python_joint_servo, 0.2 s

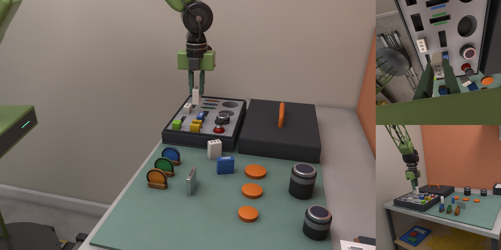R joints -9 33 107 0 39 -73, 797 111 953, 0 0 -100, 99 -15 0, 21. Torso joints 586. Base. Camera 834 -883 1332, -6 90 -44, 100 6 -1
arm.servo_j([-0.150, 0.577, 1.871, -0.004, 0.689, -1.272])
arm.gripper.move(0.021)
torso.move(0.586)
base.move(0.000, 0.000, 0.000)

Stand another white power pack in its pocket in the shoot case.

arm.servo_j([-0.218, 0.583, 1.877, -0.005, 0.678, -1.169])
arm.gripper.move(0.000)
